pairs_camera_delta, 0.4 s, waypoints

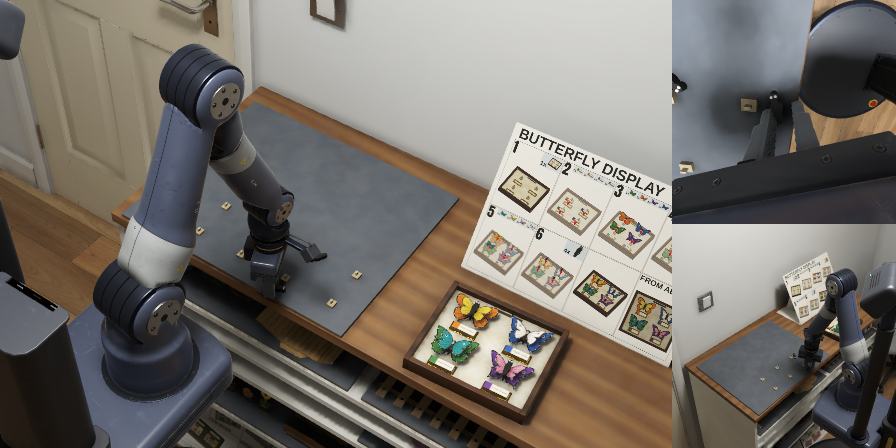R -121 115 1854, -3 69 73, -19 71 -68, 21. Base. Camera 1443, 3 -69 -72

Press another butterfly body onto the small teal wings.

position x=+2 y=+1 z=-3 rotation rx=+0.0 ry=+0.1 rz=+0.0
